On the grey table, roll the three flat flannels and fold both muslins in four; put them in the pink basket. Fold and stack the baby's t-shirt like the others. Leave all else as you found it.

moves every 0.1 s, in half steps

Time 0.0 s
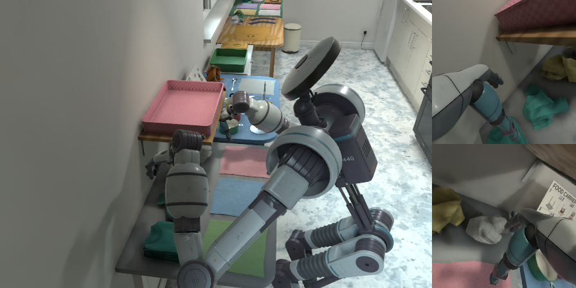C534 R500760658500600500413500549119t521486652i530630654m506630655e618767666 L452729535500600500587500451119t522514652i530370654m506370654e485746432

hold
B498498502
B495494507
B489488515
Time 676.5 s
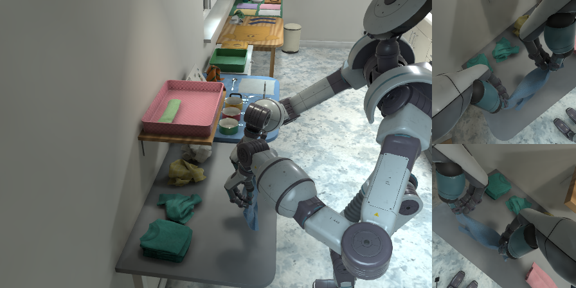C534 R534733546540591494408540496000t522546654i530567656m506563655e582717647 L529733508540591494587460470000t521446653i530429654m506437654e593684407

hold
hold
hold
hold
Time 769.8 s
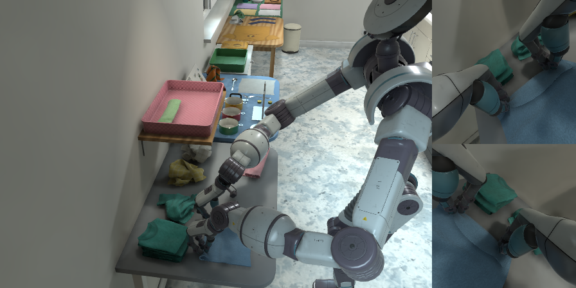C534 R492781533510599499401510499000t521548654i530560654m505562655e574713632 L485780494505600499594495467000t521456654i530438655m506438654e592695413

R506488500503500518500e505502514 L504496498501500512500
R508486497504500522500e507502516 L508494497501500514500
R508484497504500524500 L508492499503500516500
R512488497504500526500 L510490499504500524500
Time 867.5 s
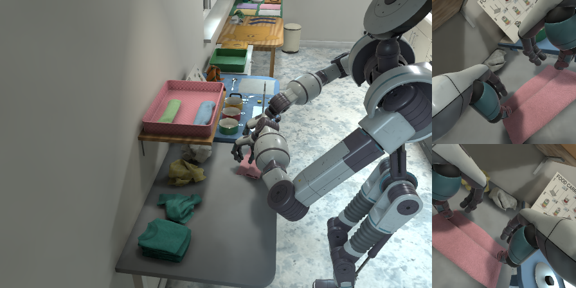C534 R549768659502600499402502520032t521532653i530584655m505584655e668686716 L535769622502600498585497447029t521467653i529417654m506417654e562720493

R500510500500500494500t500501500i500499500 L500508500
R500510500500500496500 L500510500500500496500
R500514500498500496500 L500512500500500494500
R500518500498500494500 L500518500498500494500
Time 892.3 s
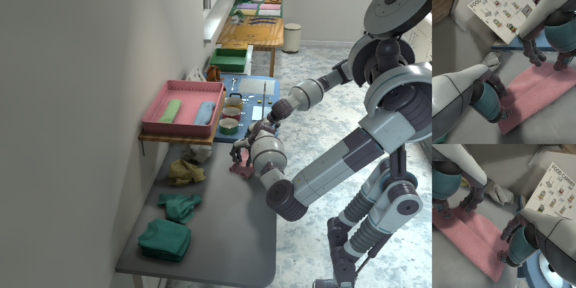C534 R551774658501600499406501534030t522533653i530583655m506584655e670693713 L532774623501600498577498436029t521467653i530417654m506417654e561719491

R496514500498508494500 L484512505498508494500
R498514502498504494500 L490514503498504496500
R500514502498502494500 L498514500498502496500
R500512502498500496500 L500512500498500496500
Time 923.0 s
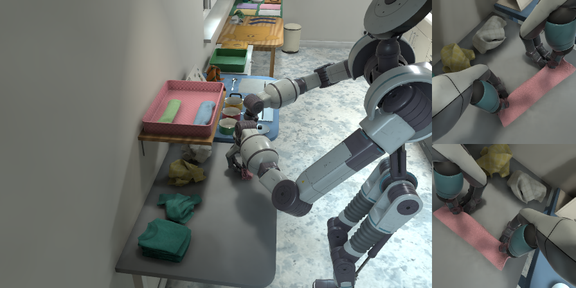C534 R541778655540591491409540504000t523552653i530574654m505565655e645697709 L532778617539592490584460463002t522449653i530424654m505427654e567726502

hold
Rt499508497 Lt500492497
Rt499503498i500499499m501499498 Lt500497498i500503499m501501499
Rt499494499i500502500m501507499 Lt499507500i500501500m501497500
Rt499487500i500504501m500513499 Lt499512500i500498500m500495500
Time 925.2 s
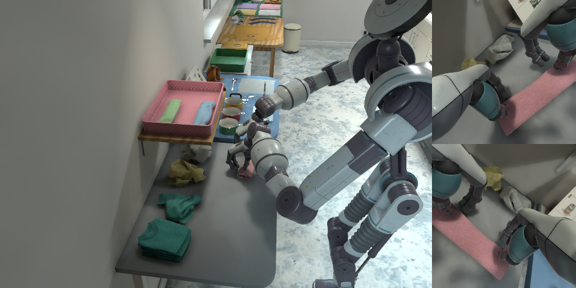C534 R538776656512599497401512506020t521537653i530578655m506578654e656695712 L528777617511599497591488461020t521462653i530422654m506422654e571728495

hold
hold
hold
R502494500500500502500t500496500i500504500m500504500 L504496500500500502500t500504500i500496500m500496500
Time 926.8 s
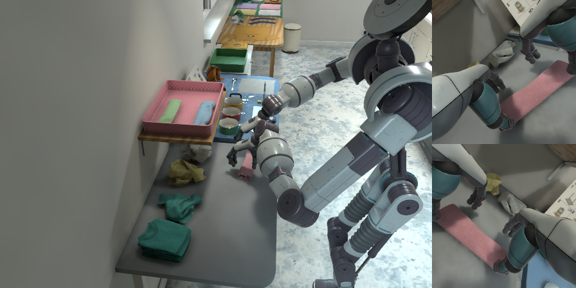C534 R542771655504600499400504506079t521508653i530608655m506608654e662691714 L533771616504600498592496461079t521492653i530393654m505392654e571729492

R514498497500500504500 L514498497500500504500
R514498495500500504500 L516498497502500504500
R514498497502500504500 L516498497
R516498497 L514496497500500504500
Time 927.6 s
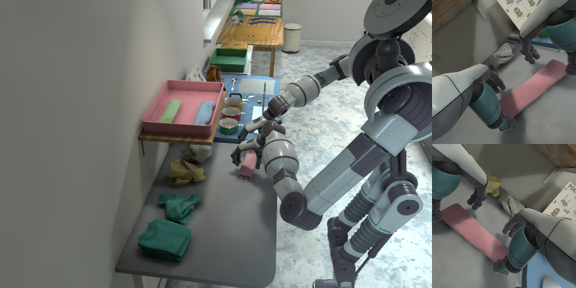C534 R546770654500600500400500506080t521508653i530608655m506608654e666688715 L537771616500600500592500461079t521492653i530393654m505392654e574730490

hold
hold
hold
R502510500t500497500i499502500m500502500 L498508500500502500500t501502500i500498500m500498500
R502518500502502500500t500496500i499503500m500504500 L498518500t501504500i500496500m500496500
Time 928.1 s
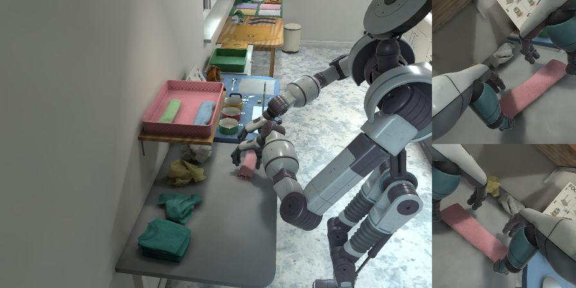C534 R546771654500600500400500506081t521507653i530609655m506609654e666688715 L537771616500600500592500460080t521492653i530392654m505392654e574730490

R502526500502504502500i500503500 L496524500500502502500t500504500
R500522500e500512494 L496522500500504502500e500498494
R500524500500502502500 L496522500500504502500t500501500e498498494
R500522500500504502500 L496522500500504502500e502500494
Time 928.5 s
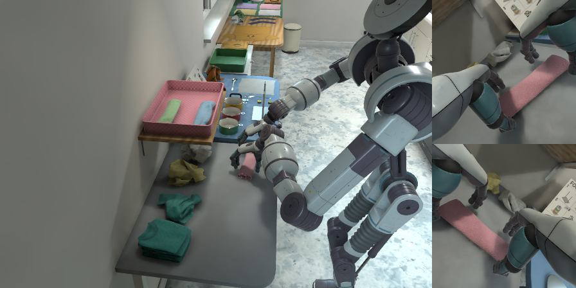C534 R546776654498600501400498508087t521504653i530612655m506612654e667691714 L536776616499600499591501458087t521496653i530389654m505389654e574730489

R502524500 L498522500e506504496
R500518500 L498518500e504502498
R500518500 L500518500
R500518500 L502518500
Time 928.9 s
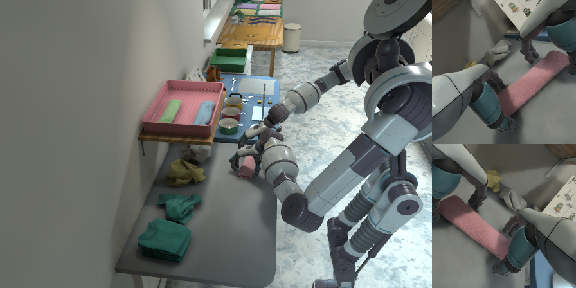C534 R547780654498600501400498509087t521504653i530612655m506612654e667694712 L536780616498600500590501457087t521496653i530389654m505389654e575731489

R500516502 L500516500
R500516500 L500516500
L500510500
hold
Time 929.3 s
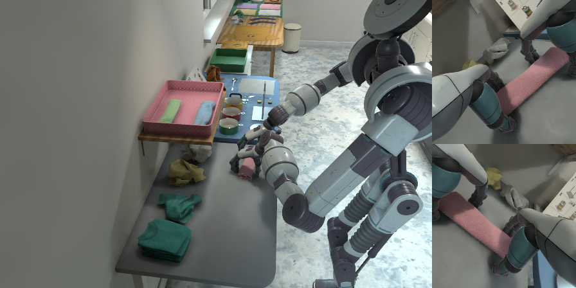C534 R547783654498600501400498509087t521504653i530612655m506612654e667696711 L536782616498600500590501457087t521496653i530389654m505389654e576732489

hold
hold
Rt500504500i500497500m500496500 Lt500496500i500504500m500504500
Rt500508500i500493500m500493500 Lt500493500i500508500m500507500
R498500500t500511500i500490500m500490500 Lt500489500i500510500m500510500
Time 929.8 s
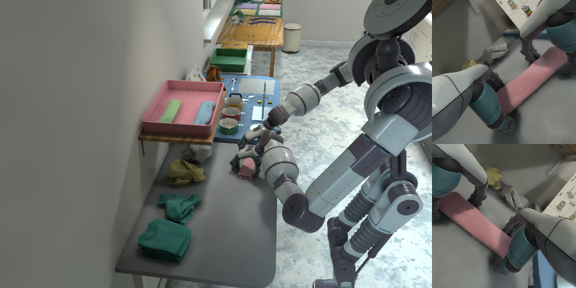C534 R547783654498600501400498509076t521510653i530606655m506607654e667696711 L536782616499600499590501457079t521493653i530395654m505394654e576732489

Rt500511500i500490500m500490500 Lt500487500i500511500m500510500
Rt500511500i500490500m500489500 Lt500488500i500511500m500511500
Rt500510500i500490500m500489500 Lt500488500i500511500m500511500
Rt500509500i500489500m500489500 Lt501489500i500510500m500511500
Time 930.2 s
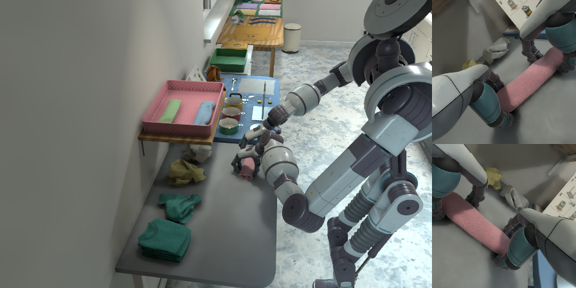C534 R546783654498600501400498509050t521522653i530593655m506592654e667696711 L536782616499600499590501457054t521483653i530409655m505408654e576732489

Rt500509500i500495500m500495500 Lt501489500i500505500m500504500
Rt500503500i500495500m500495500 Lt501489500i500504500m500504500
Rt500503500i500496500 Lt501500500i500501500m500501500
Rt500499500i500499500m501500500 Lt501497500i500504500m500503500
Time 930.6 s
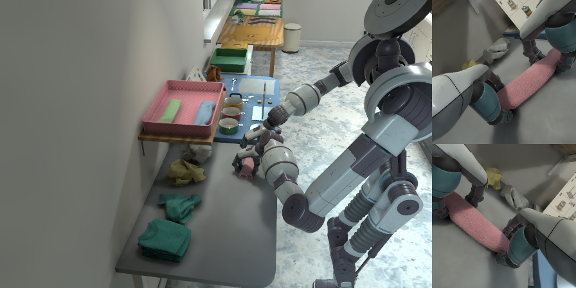C534 R546783654498600501400498509039t521527653i530586655m506586654e667696711 L536782616499600500590501457043t521477653i530413655m505413654e576732489

Rt500504499i500497499m500499499 Lt501493499i500507499m500504500
Rt501509499i500495499m500498500 Lt501492499
Rt501509499m500497500 Lt501491498i500505499m500504499
Ri500496500 Lt500493499i500504499m500504499
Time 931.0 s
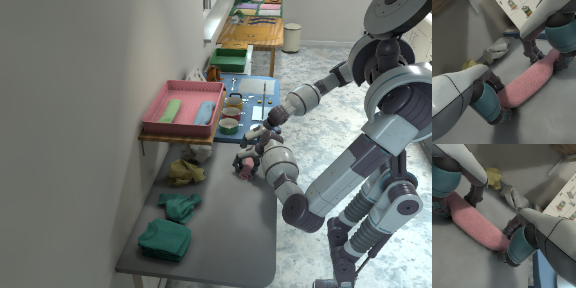C534 R546783654498600501400498509028t522535652i530582654m506585654e667696711 L536782616499600500590501457031t522470652i530421654m506418654e576732489

Rt500504499m500497499 L496504500
Rt500502500m500498500 Lt500496500
R498500502t499500500 Lm500501500
Rt499499500 Lt500499500i500501501m500501501
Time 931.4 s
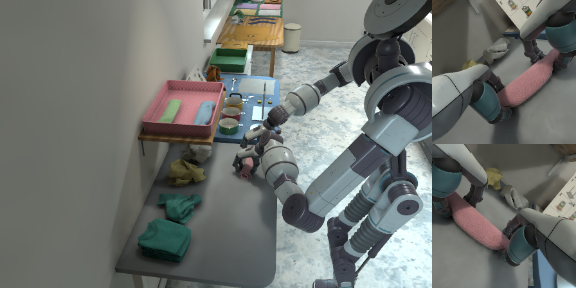C534 R546783654498600501400498509026t522536652i530581654m506583654e667696711 L536782616499600500590501457026t522468652i530423653m506420653e576732489

Rm500499500 L496504500i500500501
R498502500t500499500 Lt500500501
Ri500501500 Lm500501500
R498502500
R498500502t500499500 Li500501500m500502500
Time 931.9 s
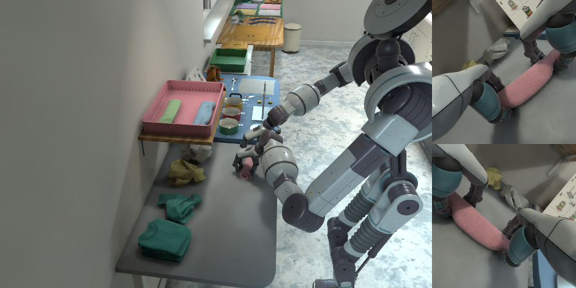C534 R546783654498600501400498509027t522534652i530582654m506582654e667696711 L536782616499600500590501457027t522469653i530423654m506421654e576732489

L496506498
R496500500
hold
L496506500
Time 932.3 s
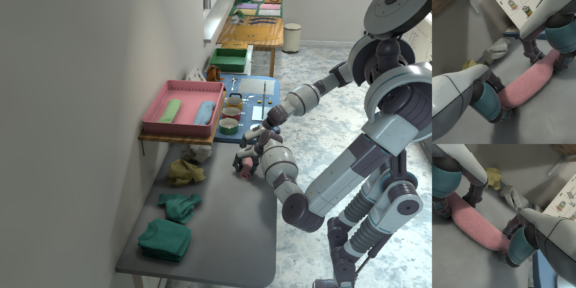C534 R545783654498600501400498509028t522533652i530582654m506582654e667696711 L535782616499600500590501457026t522470654i530423654m506423654e575732489

R498500502
hold
L496506498
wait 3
Rt500503500i500498500 Lt499494499i500503500m500502500
Rt500505500i500497500m500499500 Lt500492499i500504500
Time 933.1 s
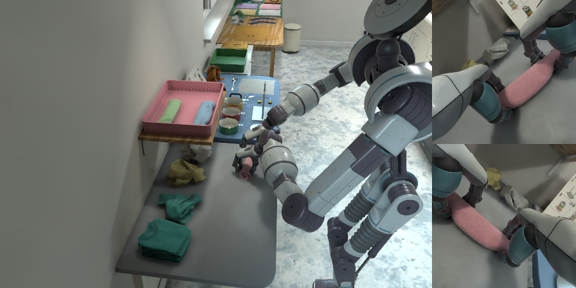C534 R545783654498600501400498509027t522534653i530581654m506582654e667696711 L535782616499600500590501457025t522470653i530425654m506424654e575732489

hold
Rt500504500i500497500m500498500 Lt500493499i500503500m500502500
Rm500498500 Lt500494499m500503500
Rt500504499i500497499m500498500 Lt500494499i500503499
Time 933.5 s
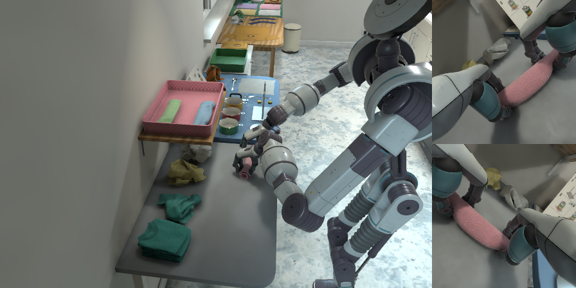C534 R545783654498600501400498509022t522537653i530579654m506580654e667696711 L535782616499600500590501457017t522464653i530428654m506427654e575732489

Ri500497499m500497500 Li500503499m500502499
Rt500504499 Lt500495499i500503499m500502499
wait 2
R500498500i500497500 L500500498
R500492500 L500494498500500502500
R500486500500500502500 L500488500
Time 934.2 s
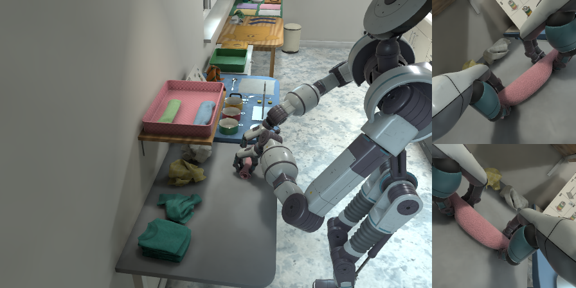C534 R545782654498600501400498509019t522538652i530578654m506579654e667696711 L535782616498600500590502457012t522461652i530429654m506428654e575732489

R500484500t500504499m500498499 L500486500i499502500
R502486500 L500486500500500502500m500501500
R500488500500500502500i500497499 L500486500t500497500
R500482500 L500482500500500502500i500503499
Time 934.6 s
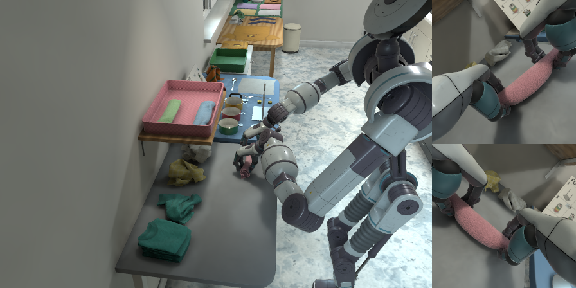C534 R545779654497600501401497509019t522538652i530577654m506578654e667694712 L535779616497600500590503457011t522461652i529430654m506428654e575731489

R498476500 L498474500502500502500m500502500e490492497
R496470500500500502500 L498470500t500497499e488490497
R498470500502500502500 L498470500500500502500i500503499e490492501
R498470502502500502500 L498470502500500502500t500497499e492494503
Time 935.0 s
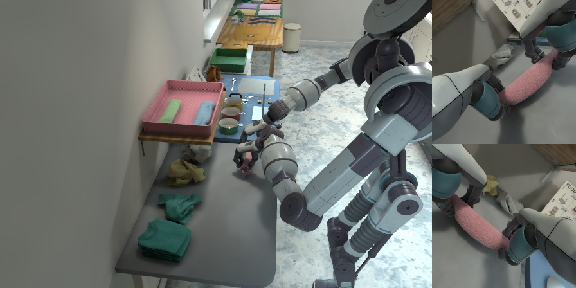C534 R545774654495600502401495509018t522539652i530577654m506578654e667692714 L534773616495600501590505457010t522460652i530430654m506430654e573730489

R498470502 L498470502500500504500e490494503
R498470500500500502500 L496470500m500501500e490492503
R498472500500500502500 L498470500500500502500e492494503
R498478500 L498476500e494494502
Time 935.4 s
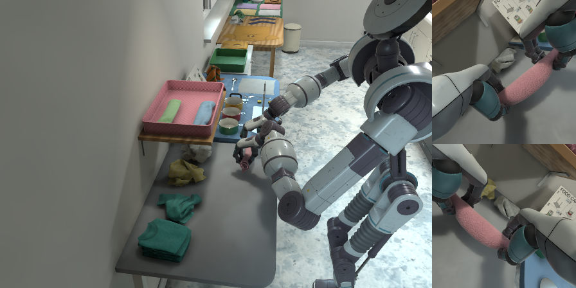C534 R544767655494600502401494509018t522539652i530577654m506578654e667689715 L534767616493600501590507457009t522460652i530430654m506430654e571728489

R500490500
R500498500
hold
hold
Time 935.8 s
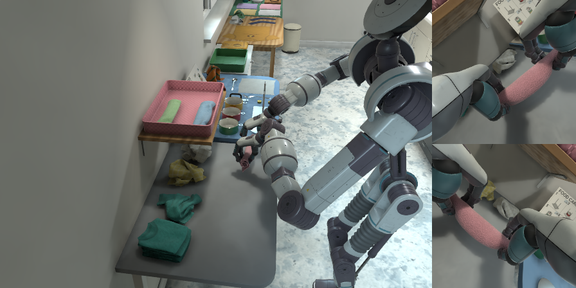C534 R544766655494600502401494509018t522539652i530577654m506578654e667688715 L534766616493600501590507457009t522460652i530430654m506430654e571728489

R498476498500498502500 L498476498
R494444496 L496444496500498502500
R492420497 L492420497e474478504
R492418495500500502500 L494418494500498502500e472476506
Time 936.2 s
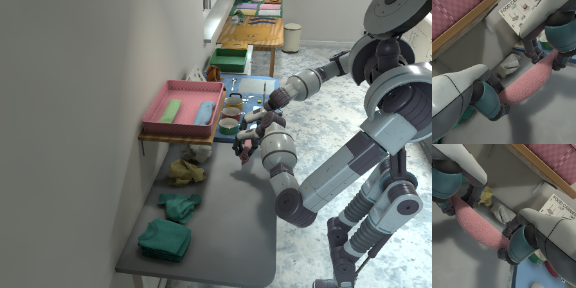C534 R543755654492600502401492509018t522539652i530577654m506578654e666684717 L533754616492600502590508458009t522460652i530430654m506430654e569726490

R491418493500498502500 L494420494500500502500e472476506
R492416495500498502500 L494418494500500502500e473478510
R492416495500498502500 L492418495500498502500e473476512
R491418491 L492418495500498502500e473474512
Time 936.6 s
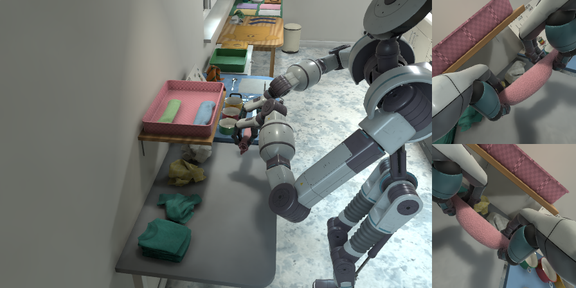C534 R541738653491600503401490507018t522539652i530577654m506578654e664676720 L531738615490599502591510459009t522460652i530430654m506430654e563721491

R487418491500498502500 L491418493500498502500e473472512
R487420489 L489420489e471472512
R485422487500498502500 L489422487500496500500e473472512
R485420485500498500500 L489422487
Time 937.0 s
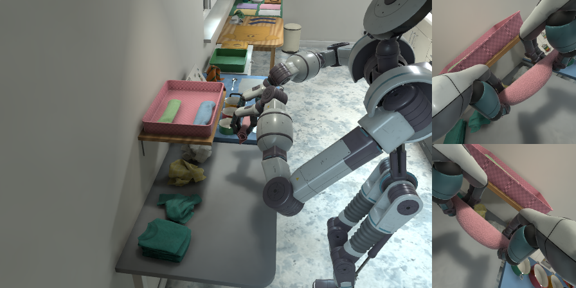C534 R538721650489599503401489506018t522539652i530577654m506578654e661673721 L529722612489599503591511461009t522460652i530430654m506430654e558716493

R485420485500496500500 L489420487
R485422485500496500500 L489422487498498502500
R485424485 L487422485498496502500
R483422485500498502500 L487422485e469462514
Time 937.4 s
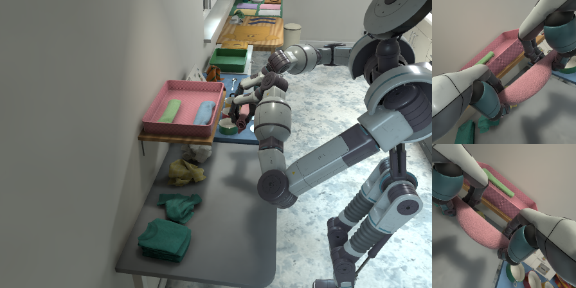C534 R535705647489599503401489504018t522539652i530577654m506578654e654673721 L527705609488599502592512462009t522460652i530430654m506430654e553710496

R481426483500496502500 L485424483500496500500e469460510
R477428482 L481428481
R471434480502496500500 L477432482500496500500
R464438478 L471436480500496500500
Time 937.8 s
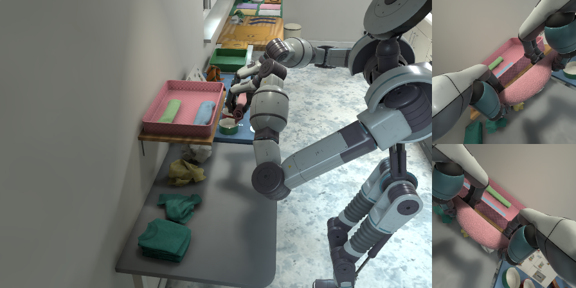C534 R530691643488599503401488501018t522539652i530577654m506578654e644676719 L523691606488599502593512464009t522460652i530430654m506430654e547703497

R460442479500496500500e424512479 L464442478500496500500
R456444477e422506477 L460444477500496500500
R454446477500496500500 L458446477
R452450475500496500500 L456448477500496500500
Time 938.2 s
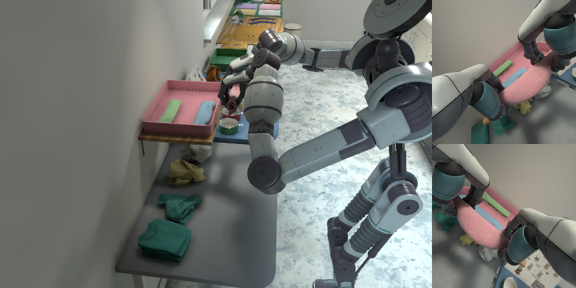C534 R521679639488599503401488499018t522539652i530577654m506578654e628678714 L515679601488599502593512466009t522460652i530430654m506430654e543696497

R448456478500496500500 L452456475500496500500
R444462480500496500500 L448462478500496500500
R439468482 L443470482e485468485
R435478486500500498500 L437478484500498500500
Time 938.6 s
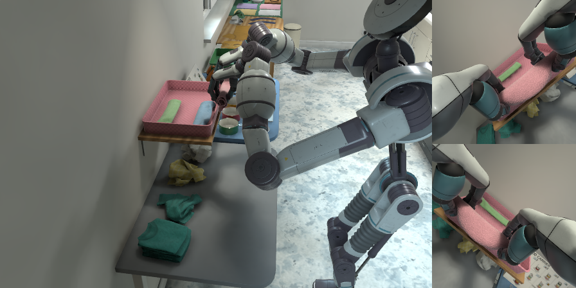C534 R510672635488599502401488497018t522539652i530577654m506578654e613678708 L504672597488599501594511469009t522460652i530430654m506430654e540690495

R429486489500500498500m500499500 L431486487500500498500
R425492489500500498500 L427492489500500496500
R423498491500500498500 L423496491
R423502491500500498500 L423500491500500498500
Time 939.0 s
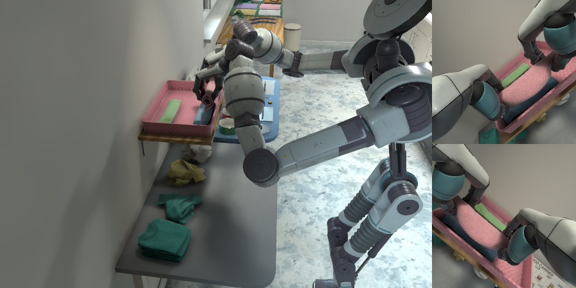C534 R494671633491600502400491497018t522539652i530577654m506578654e599678700 L489671595491600500595509469009t521460652i530431654m506430654e538685494

R425506493500500498500 L425508491500500498500
R429510495500500498500 L429512493500500498500
R434518497500500498500 L433518495502500498500
R438526498500500496500 L438526498502500496500
